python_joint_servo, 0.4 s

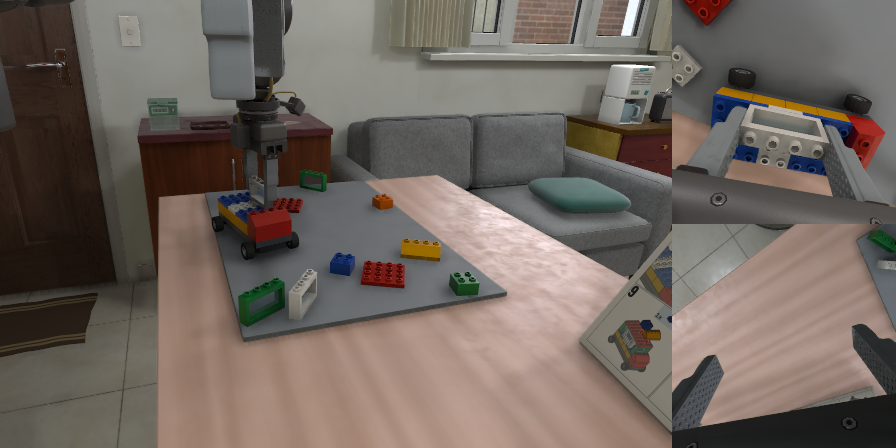R joints 147 2 -135 110 -33 41 -164, 456 -75 1162, 0 0 -100, 0 100 0, 110. L joints 107 65 -124 128 -71 -5 5, 371 412 924, 0 0 -100, 57 -82 0, 63. Torso joints 764. Base. Camera 510 -375 1184, -1 92 -38, 100 2 2
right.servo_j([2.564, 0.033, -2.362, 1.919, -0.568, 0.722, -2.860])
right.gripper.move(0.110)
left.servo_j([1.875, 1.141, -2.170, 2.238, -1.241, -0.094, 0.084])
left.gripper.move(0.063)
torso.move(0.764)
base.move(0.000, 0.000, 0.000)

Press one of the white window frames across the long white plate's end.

right.servo_j([2.560, 0.027, -2.363, 1.907, -0.569, 0.729, -2.862])
left.servo_j([1.846, 1.141, -2.175, 2.217, -1.220, -0.114, 0.062])
left.gripper.move(0.051)
